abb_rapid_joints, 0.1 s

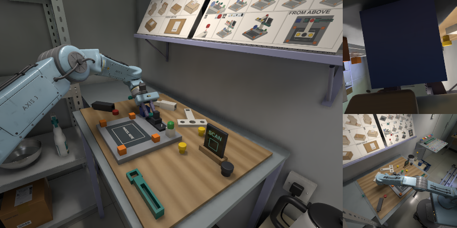R joints -7 63 -21 52 -59 116 -92, 654 -122 66, -48 -56 -67, 76 -65 0, 25. Torso joints 464. Camera 43 -358 392, 87 19 -44, 24 -97 5
MoveAbsJ [-7.0,63.2,-21.0,52.4,-58.5,116.1,-92.2], vmax, fine, tool0;
g_MoveTo 25.0;
Set_torso [464.2];

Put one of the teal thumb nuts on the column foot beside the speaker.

MoveAbsJ [-7.0,63.3,-21.1,52.2,-58.5,116.4,-92.3], vmax, fine, tool0;
g_MoveTo 0.0;
